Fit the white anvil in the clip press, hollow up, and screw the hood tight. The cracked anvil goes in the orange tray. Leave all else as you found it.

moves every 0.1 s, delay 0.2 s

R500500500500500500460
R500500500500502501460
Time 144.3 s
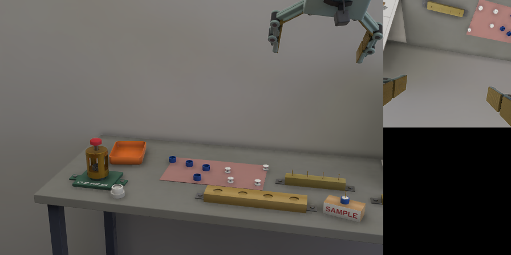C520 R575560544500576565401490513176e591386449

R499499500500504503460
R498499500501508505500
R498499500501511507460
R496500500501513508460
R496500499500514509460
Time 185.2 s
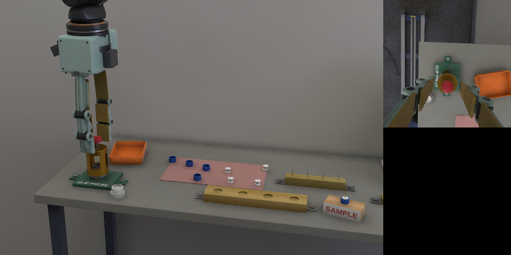C520 R448606529500600500532500595066e514441473

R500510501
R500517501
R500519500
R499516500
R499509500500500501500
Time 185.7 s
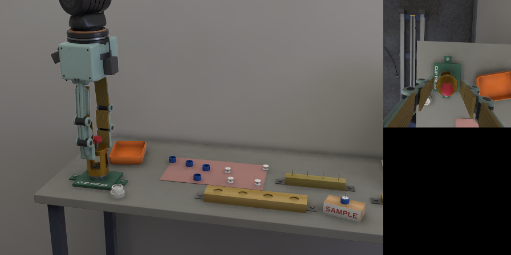C520 R448612529501600500532500595066e512445475

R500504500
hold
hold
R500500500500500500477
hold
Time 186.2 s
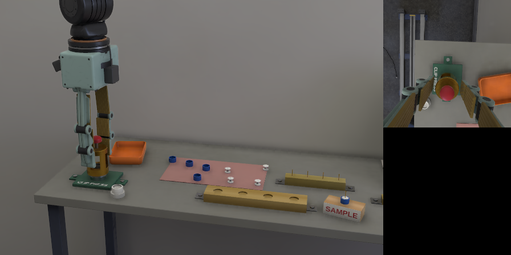C520 R448614529500600500532500595066e511446475

hold
hold
hold
hold
hold
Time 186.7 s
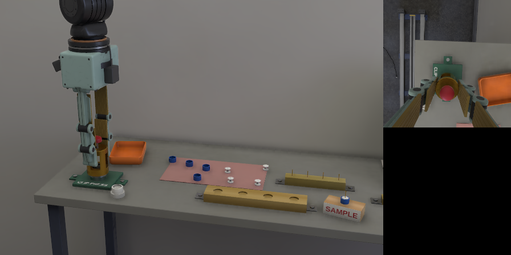C520 R448614529500600500532500595048e511446475

R500500500500500500493
R500500500500500500504
hold
hold
hold
hold
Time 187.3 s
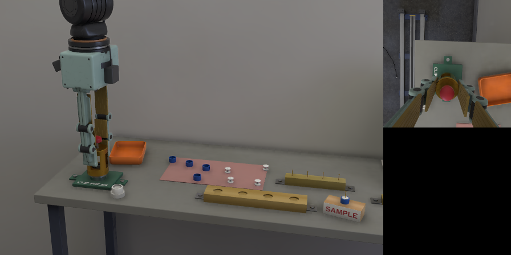C520 R448614529500600500532500595048e511446475

R500497500500493500500
R500495500500485500500
R500494500500474500500
R499494500500463500500
R498495501501465500500
R499498500500482500500
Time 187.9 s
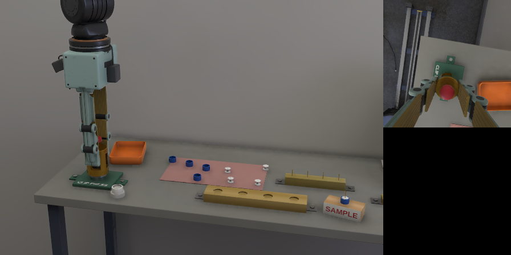C520 R449614529499600499508501600048e512445475

R500499500
hold
hold
R500492500500506500500
R500485500500512500500
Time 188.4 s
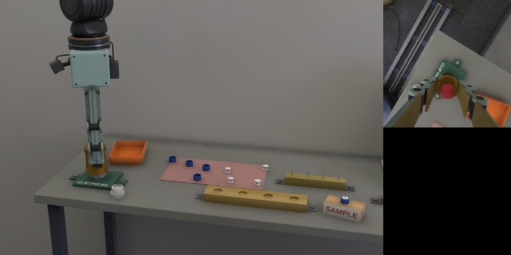C520 R448613529500600500483500599048e512445475

R500480500500515500500
R500481500500514499500
R500488500500509499500
hold
hold
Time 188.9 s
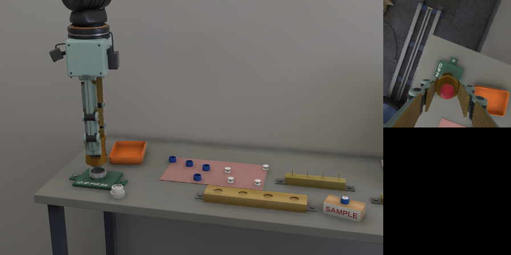C520 R448606529500600500504500600048e514441473

hold
hold
hold
hold
hold
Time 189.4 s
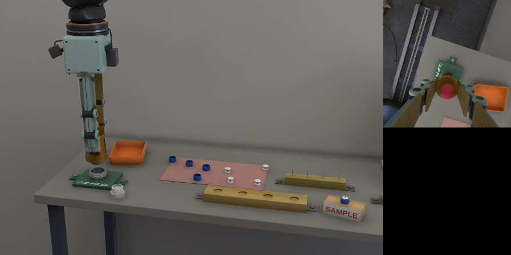C520 R448606529500600500505500600048e514441473

R498499504500505500500
R496499509500511500500
R492499517500515500500
R488499524500516501500
R483499532500517501500
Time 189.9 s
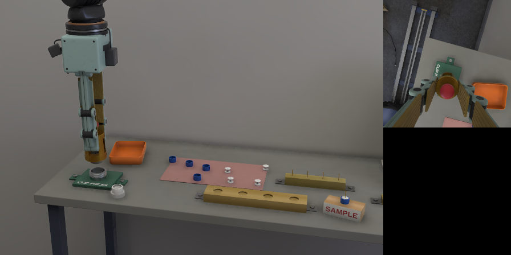C520 R447606532501600500515500599048e513444475

R481501537501517501500
R482506536501517501500
R485511531502517501500
R490519521502517501500
R494524512502516501500
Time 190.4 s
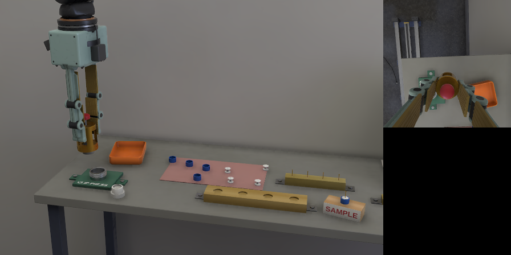C520 R438607549501600498546501589048e509459485

R497524505502514501500
R499519501502512501500
R500512499501507501500
R500508499500503501520
R500509500
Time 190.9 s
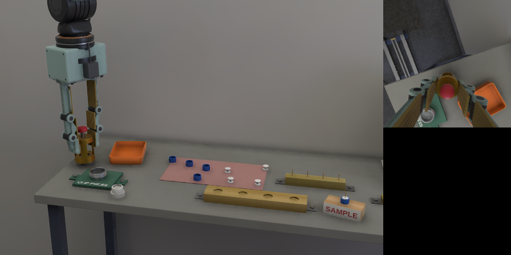C520 R436618554501600500567500574048e507467487

hold
R501502499
hold
hold
hold
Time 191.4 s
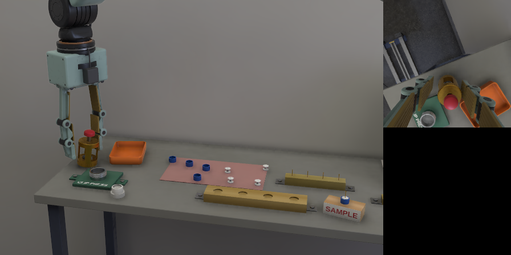C520 R436620553500600500568500573068e507468488

hold
hold
R500495500
R500488500
R500477500
R501469498501500500500
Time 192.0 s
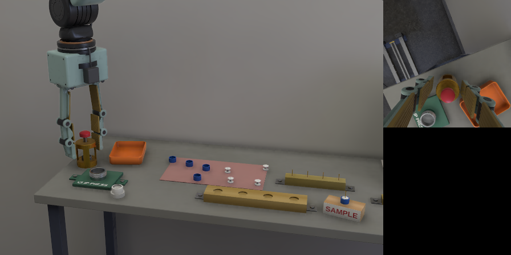C520 R436619553500600500568500573068e507466487

R505468492502500502500
R509474485504499504500
R515485477506499506500
R518493470508499508476
R521500465509498510500
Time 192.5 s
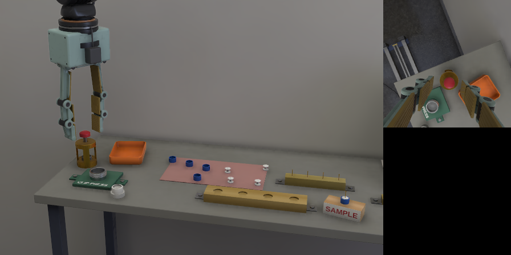C520 R438605549495600505567500574068e514448480

R523503462509498511500
R524504460509498511500
R524505460509498511500
R524506461509498510500
R524509462509499510500
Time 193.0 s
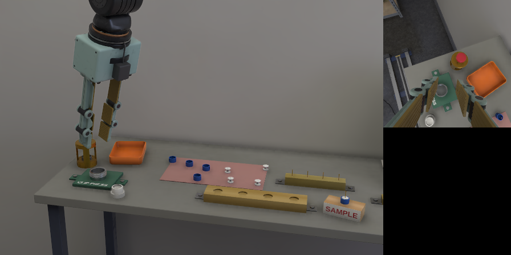C520 R450606530474594522565500576044e522427467

R521511463508498510500
R517516470506498508500
R512521480504499506500
R505521489501499503500
R501515496
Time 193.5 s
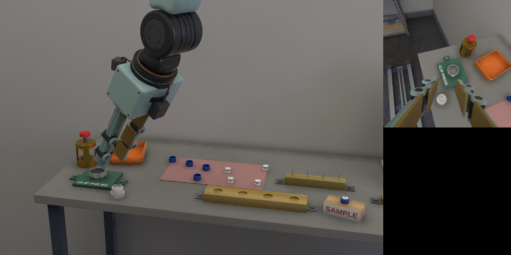C520 R462611512457583536563499578044e519428464

R500508500
hold
hold
hold
R500503500500500500496
